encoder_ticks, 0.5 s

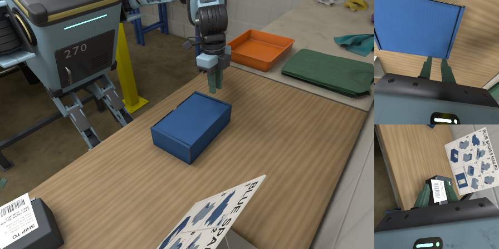R joints 129 107 -114 110 -40 33 -135, 449 -480 124, 72 51 -46, 58 -8 81, 36. L joints 134 14 -109 59 -74 80 -137, 657 120 165, 10 0 -99, -1 100 0, 23. Torso joints 384. Base. Camera 1024 -413 595, -50 54 -68, 75 66 -4
3514,3270,751,3299,1590,2421,511,36,3568,2206,807,2725,1207,2962,491,23,384,0,0,2048

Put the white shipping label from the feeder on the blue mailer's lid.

3543,3279,722,3259,1660,2459,422,36,3577,2202,789,2725,1224,2955,488,23,383,0,0,2048
